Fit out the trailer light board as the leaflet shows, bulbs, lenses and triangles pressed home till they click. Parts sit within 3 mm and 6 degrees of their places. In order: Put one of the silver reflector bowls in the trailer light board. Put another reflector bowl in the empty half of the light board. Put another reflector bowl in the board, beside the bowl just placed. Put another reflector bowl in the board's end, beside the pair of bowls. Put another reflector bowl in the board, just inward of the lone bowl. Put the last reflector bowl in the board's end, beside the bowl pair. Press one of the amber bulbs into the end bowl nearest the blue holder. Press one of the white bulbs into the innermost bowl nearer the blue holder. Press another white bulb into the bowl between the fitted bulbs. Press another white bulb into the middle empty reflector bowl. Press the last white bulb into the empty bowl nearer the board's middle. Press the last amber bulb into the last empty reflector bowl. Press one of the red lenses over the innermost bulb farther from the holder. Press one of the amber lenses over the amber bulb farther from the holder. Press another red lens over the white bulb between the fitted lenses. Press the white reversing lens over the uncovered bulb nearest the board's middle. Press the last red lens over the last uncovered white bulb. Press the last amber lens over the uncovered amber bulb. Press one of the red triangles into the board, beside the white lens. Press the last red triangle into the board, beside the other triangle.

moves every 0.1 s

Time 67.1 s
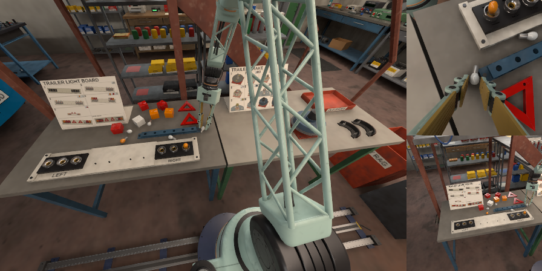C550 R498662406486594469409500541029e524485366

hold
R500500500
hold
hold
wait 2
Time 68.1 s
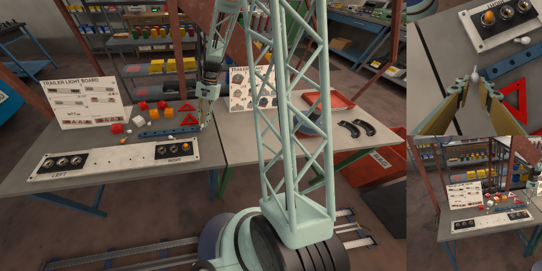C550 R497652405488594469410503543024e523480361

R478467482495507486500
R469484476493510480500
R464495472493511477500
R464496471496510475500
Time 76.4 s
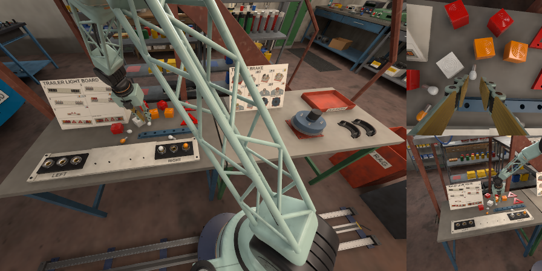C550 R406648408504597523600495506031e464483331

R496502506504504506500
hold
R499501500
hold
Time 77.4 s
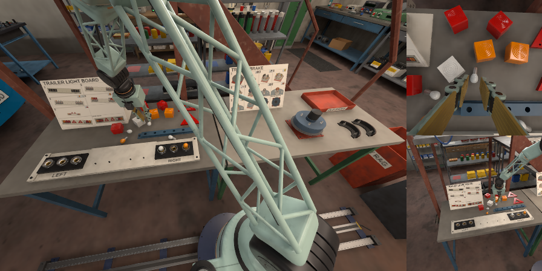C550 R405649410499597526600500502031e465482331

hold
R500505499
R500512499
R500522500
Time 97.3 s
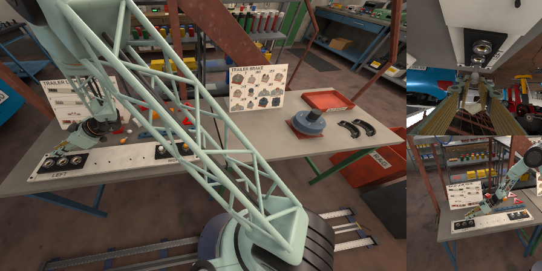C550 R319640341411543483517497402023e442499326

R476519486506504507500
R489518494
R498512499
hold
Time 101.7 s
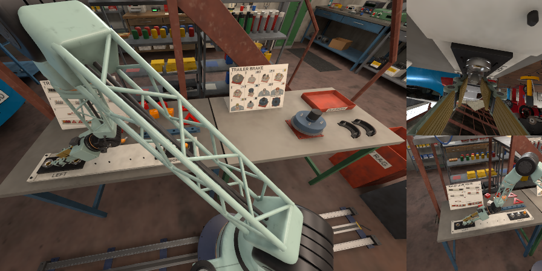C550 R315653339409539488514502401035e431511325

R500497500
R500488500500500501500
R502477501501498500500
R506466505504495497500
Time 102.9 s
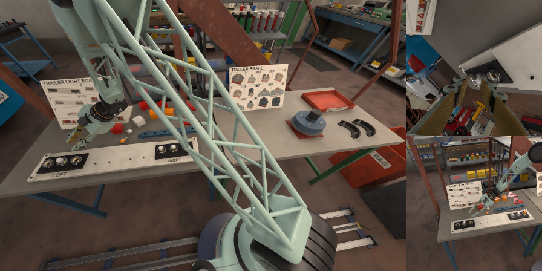C550 R335641356424559474561552441035e451495332

R536507531534468496500
R538507532535466495500
R538508533535464494500
R538508533534463493500
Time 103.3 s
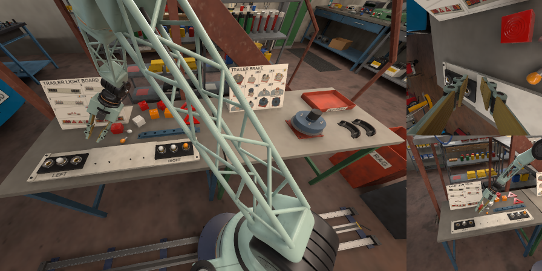C550 R349643368439574474577564500035e458492336

R538507532533464492500
R537507531532464491500
R536507530530464490500
R534507530528464490500
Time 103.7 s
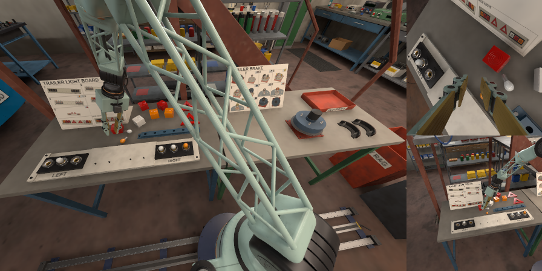C550 R367647383460591485558537572035e462489336

R533506528526465490500
R530506526524468491500
R525506521521474492500
R518504514515482494500
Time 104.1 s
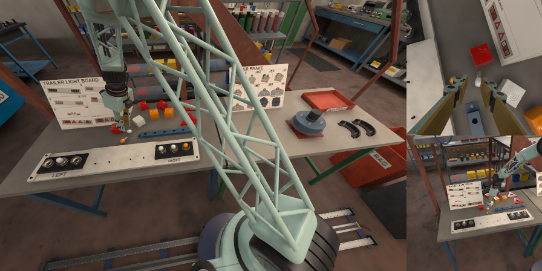C550 R379649394472596500522506597035e464486334

R510502507510490496500
R504502502505496498500
R500500499
hold
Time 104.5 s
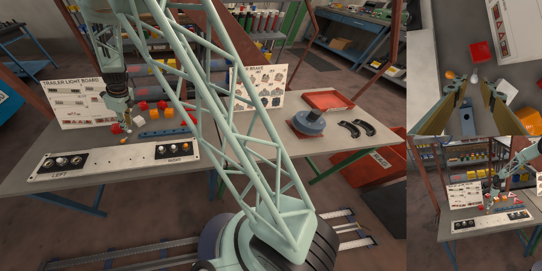C550 R381649395474596504516500599035e464485333

hold
R500505500500501499500
R501512500
R501521500500501499500
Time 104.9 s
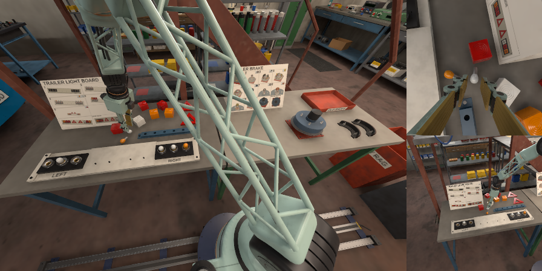C550 R381652395475597504517500599035e463486334

R501526500
R500524501500501500500
R500516500
R501508500
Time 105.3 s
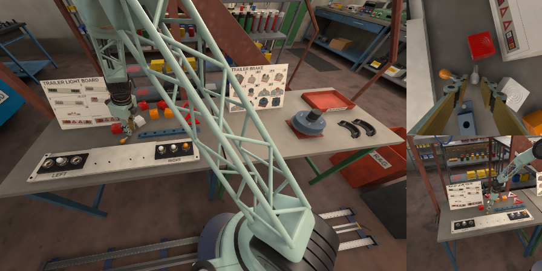C550 R381661395475597504518500598035e459491337

R500505500500500500480
hold
R500501500
hold
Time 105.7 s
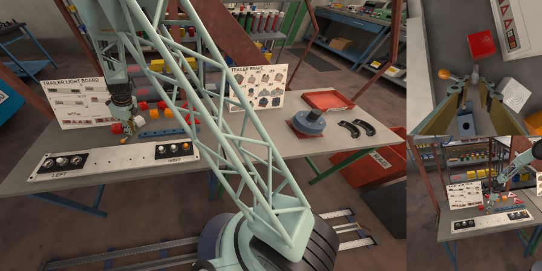C550 R381662395475597504518500598024e459492337

hold
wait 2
R500492500
R500482499
R499465498499502500500
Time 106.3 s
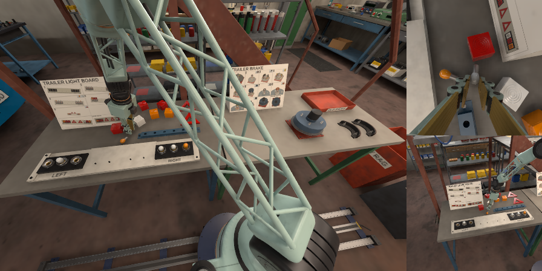C550 R381658395475597504518500598024e460490336

R496455496496506500500
R489459487488516502500
R481474479480526504500
R475489474475532506500
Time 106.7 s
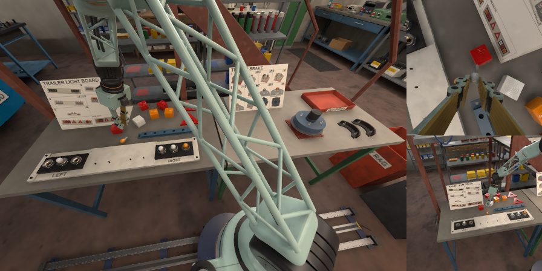C550 R377643390473596497540514590024e464483331

R474495472473534509500
R473499471471535510500
R473498471469535510500
R472498471467536509500
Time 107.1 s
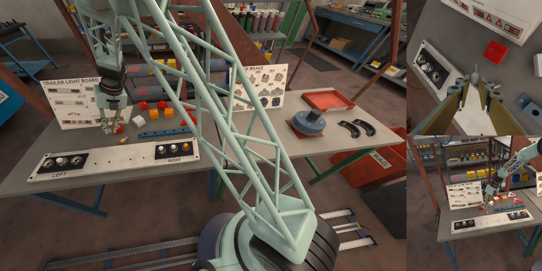C550 R365641378457588479574548546024e464486335

R472497471466537508500
R472498470465537507500
R472498470465536506500
R472498471465534505500
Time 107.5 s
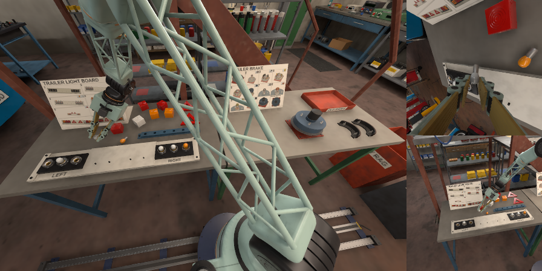C550 R353640364436570470577559475024e462489337

R473497472466533505500
R475498473468530504500
R477499475471527502500
R480500479474523501500
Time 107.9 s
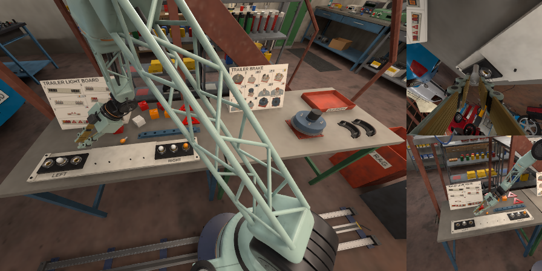C550 R342638353420554474551536422024e456492334

R482499480477520501500
R483500482480518502500
R484502483483516503500
R486509485485513505500
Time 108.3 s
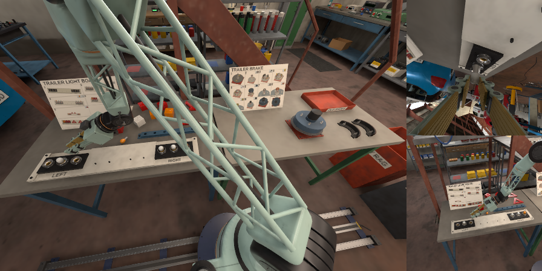C550 R335639345413546481526510404024e450494329

R488516487488511506500
R493519492493507505500
R497518496497504503500
R500511499
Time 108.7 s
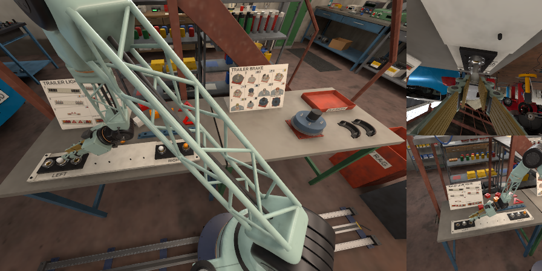C550 R332645341409539487514499401024e441502329

hold
hold
hold
hold
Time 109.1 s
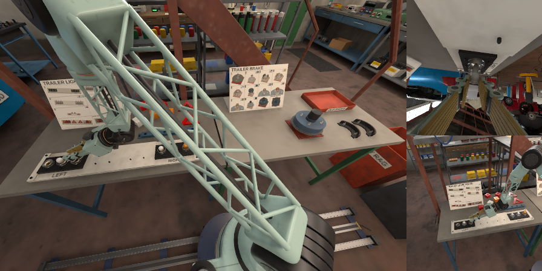C550 R332646341409538487514499401024e441503329

R499501501
R499502501501499500500
R499503501
R500504500
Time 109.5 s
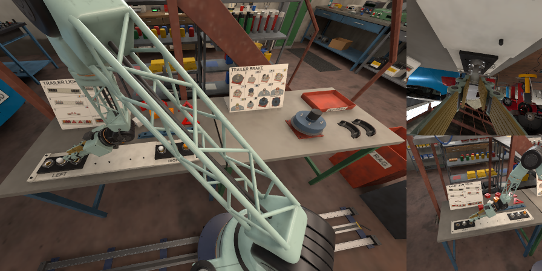C550 R331647341409539486515500401024e441503330

R500505500
R500505500
R500506500
R500506500
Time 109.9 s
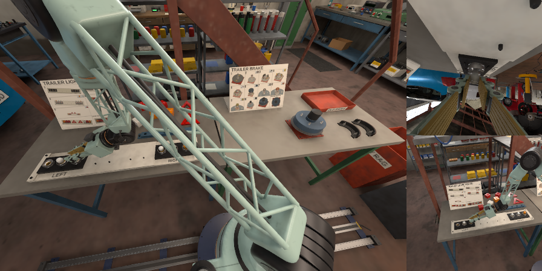C550 R331650341409539486515500401024e440505331

R500505500
R500505500
R500506500
R500506500
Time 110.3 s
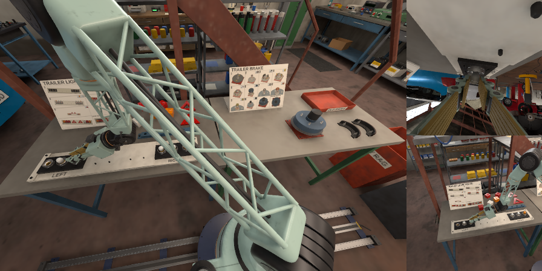C550 R331652341409539486515500401024e438507331

R500505500
R500505500
R500506500
R500508500
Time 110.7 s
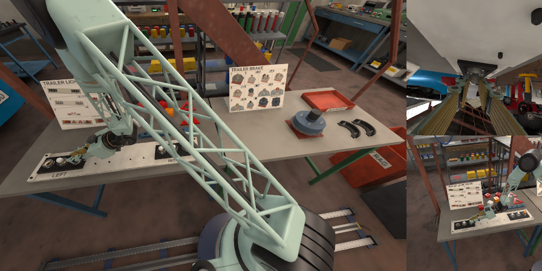C550 R331653341408537486515500401024e438509332

R500510500
R500512500
R499514500
R499501500500501498500
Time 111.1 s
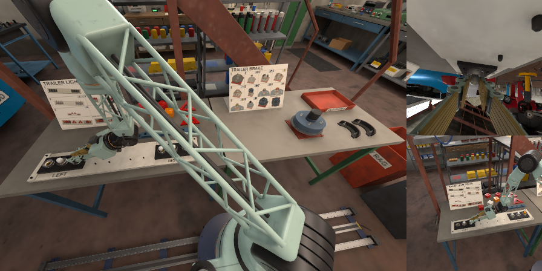C550 R331653342408536486515500401024e437510333

hold
hold
R500499501500500501500
hold
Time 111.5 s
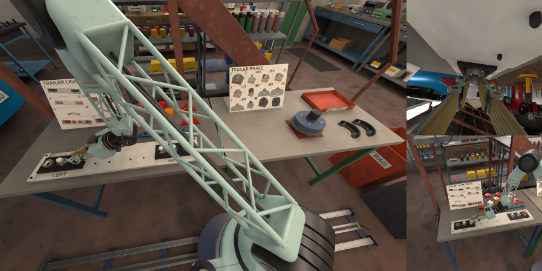C550 R331653341408537486515500401023e438509332

hold
R499498501500500499500
R500497501
hold
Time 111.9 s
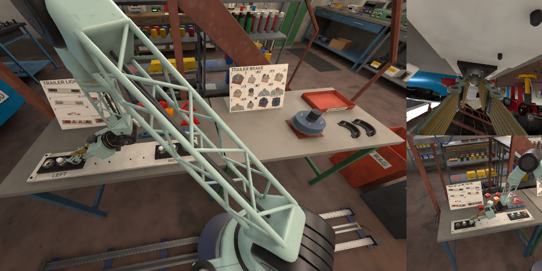C550 R331653341409539486515500401023e438508332

R500497500
hold
hold
R500500500500500500500
hold
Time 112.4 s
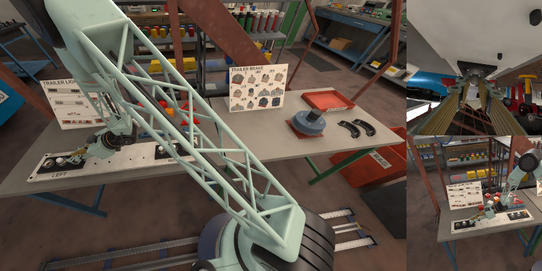C550 R331653341409539486515500401023e438508332

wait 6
R500500500500500500511
hold
hold
hold
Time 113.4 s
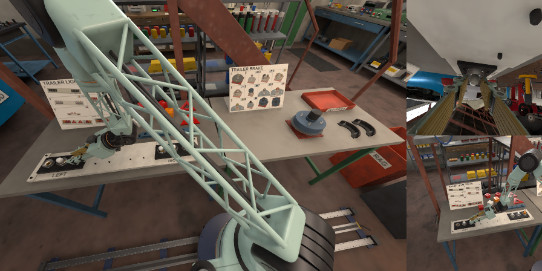C550 R331653341409539486515500401035e438508332

R500498500
R500489500500500501500
R502479502500499500500
R508472507500494498500
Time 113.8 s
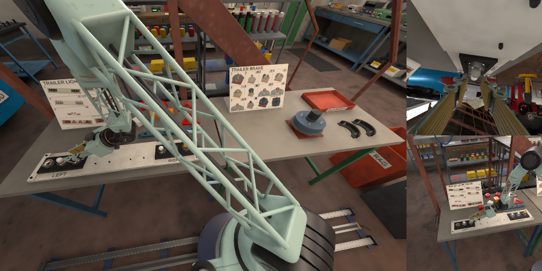C550 R332647342409539485516500401035e440505331

R514473512500489496500
R520485517500485493500
R522498519501482492503
R523506521504481490500
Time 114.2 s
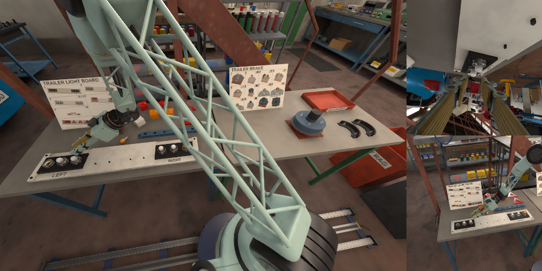C550 R340642349418548467537499407035e451498337

R524507521506481489500
R525505520509482487500
R525507522511483486500
R524506520513483485500
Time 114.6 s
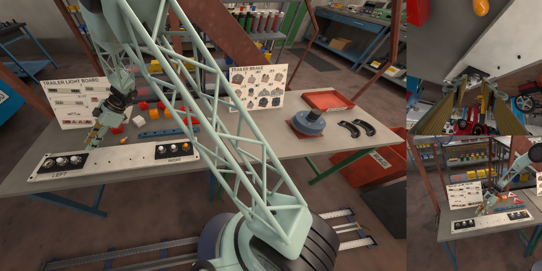C550 R351644358438565456559502420038e456498342

R523507522516484484500
R523506521518484483500
R524505521520485482500
R524505522521485481500
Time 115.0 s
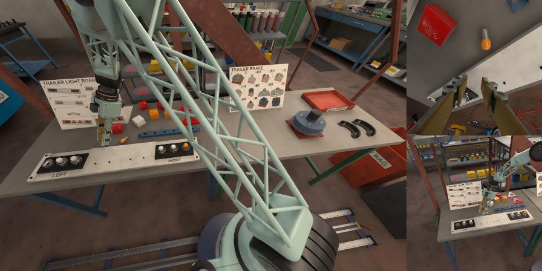C550 R361647367465587464577505436038e456495338

R524505521522486481500
R523506522523486481500
R523505521524486482500
R519503518521489485500
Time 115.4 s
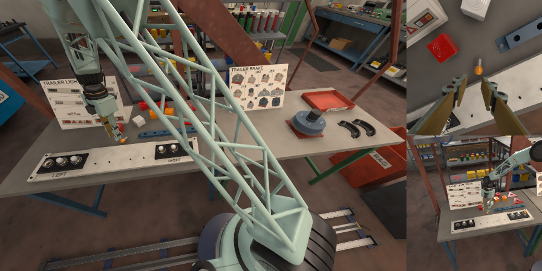C550 R372649376492599488589502454038e452492330

R514502513516492488500
R507502507510495492500
R502501502
R501500500503500498500
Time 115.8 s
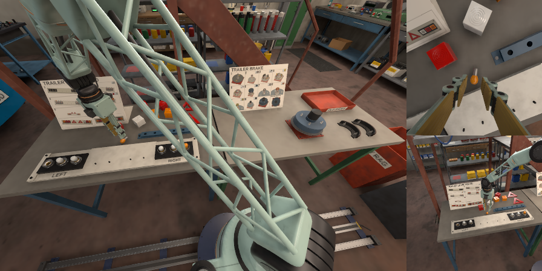C550 R374649379500600499591500460038e449491325

R500500500
hold
hold
hold
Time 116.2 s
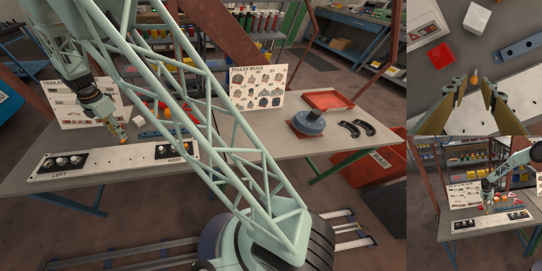C550 R374649379501600500591499459038e449491324

R501505499
R501512499
R500521499500500501500
R500526500
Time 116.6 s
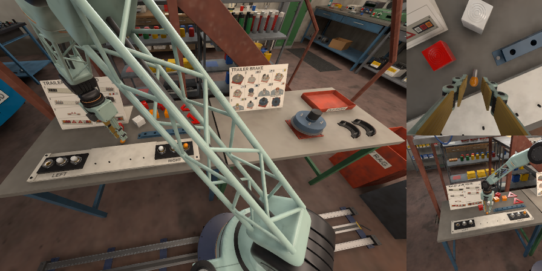C550 R374656378500600500591500459038e447493325

R501522500
R501515500
R500507500
R499504500500500500482
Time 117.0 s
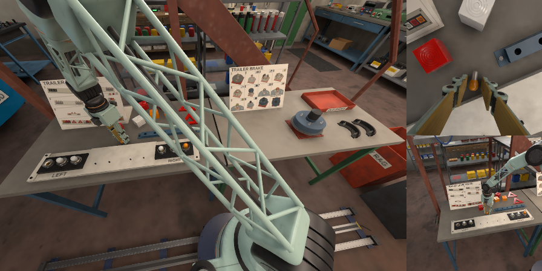C550 R375662378500600500591500459038e445497327

R500503500
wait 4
R500500500500500500494
hold
hold
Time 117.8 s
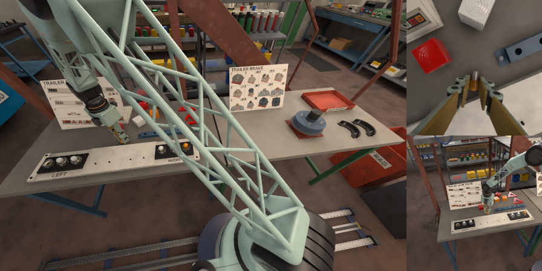C550 R375662378500600500591500459023e445497327

R500495500
R499490502
R499489509
R499495515
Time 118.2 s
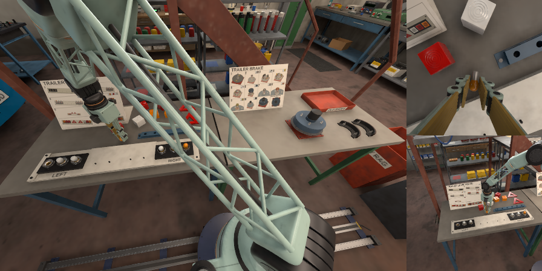C550 R374659381500600500591500459023e446496327

R500504512
R499510505
R500510501
hold
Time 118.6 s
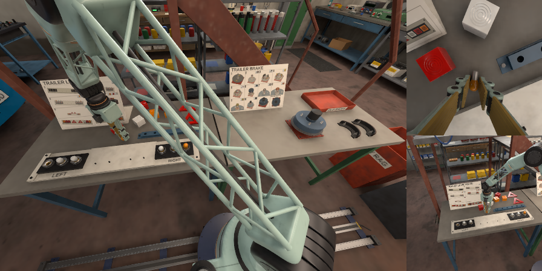C550 R374662383500600499591499459023e445499330

R500501500
hold
hold
R500500500500500500514
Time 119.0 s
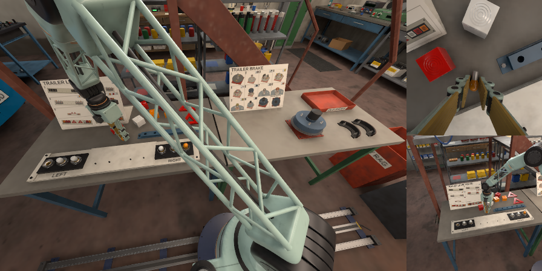C550 R374662383500600500591500459023e445499330

hold
hold
hold
hold
hold
